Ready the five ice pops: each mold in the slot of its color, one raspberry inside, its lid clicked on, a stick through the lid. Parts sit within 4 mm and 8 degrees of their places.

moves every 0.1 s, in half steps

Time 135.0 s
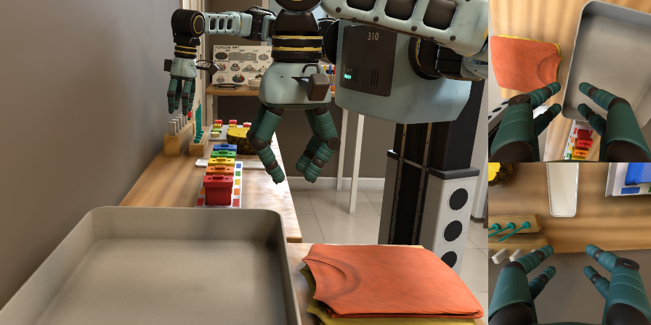C518 R456550543488599500495499400044t518469631i519530631m481530631r481470631e511495604 L516540381500600500402500482025t519521631i519479631m481480631r481521631e591502376

R446516649502504507500
R449524644502504507500
R453530632502504507500
R465536604502504507500
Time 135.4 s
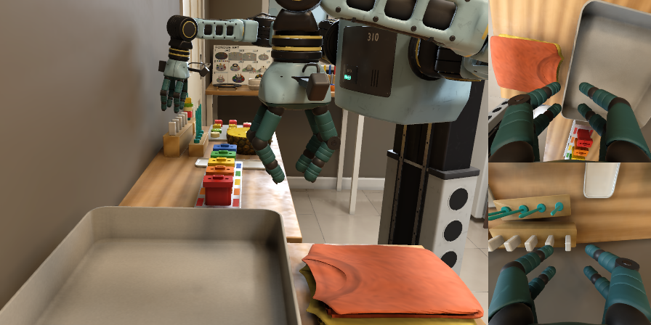C518 R448553566485599500493499400044t518469631i519530631m481530631r481470631e519500611 L516540381500600500402500482025t519521631i519479631m481480631r481521631e591503376

R476538572
R488530539
hold
hold
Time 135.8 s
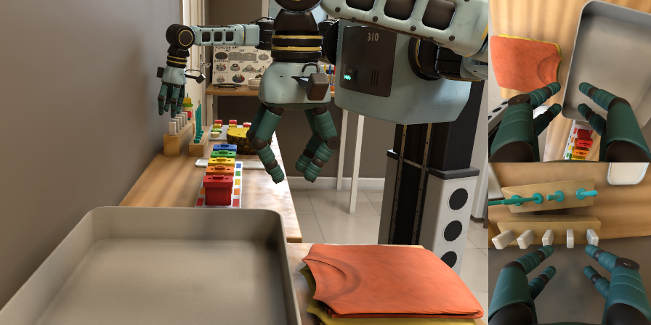C518 R444558576483599501492499400044t518469631i519530631m481530631r481470631e521502613 L516540382500600500402500482025t519521631i519479631m481480631r481521631e591503376

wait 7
R503498500
hold
hold
R502500497t500511500i500488500m500489500r500511500
